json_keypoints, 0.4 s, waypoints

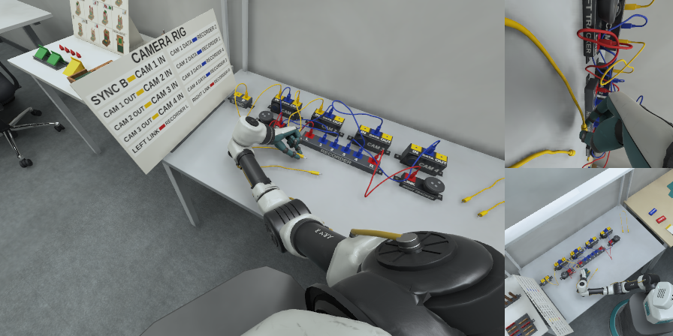R 453 -440 816, -67 -45 -59, 56 -83 0, 0, tips 16 36 125, 16 58 126, 7 45 63, -10 43 56, -22 42 51. Base. Head -29 50. Camera 89 -40 1402, 52 -31 -80, -48 -88 3
{"arm": {"points": [533.5, -386.2, 886.3, 447.2, -431.5, 815.6, 458.5, -448.5, 815.6], "thumb": [15.6, 36.0, 124.6], "index": [15.9, 57.8, 125.9], "middle": [6.6, 45.1, 63.1], "ring": [-10.2, 42.6, 56.4], "little": [-21.7, 41.7, 51.0]}, "base": [0.0, 0.0, 0.000], "head": [-0.499, 0.867]}

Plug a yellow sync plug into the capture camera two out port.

{"arm": {"points": [533.7, -390.2, 910.7, 448.3, -434.6, 838.3, 459.6, -451.6, 838.3], "thumb": [16.7, 44.9, 122.0], "index": [17.8, 48.6, 122.8], "middle": [6.6, 45.1, 63.9], "ring": [-10.5, 42.1, 56.4], "little": [-21.0, 40.8, 51.6]}, "base": [0.0, 0.1, 0.000]}
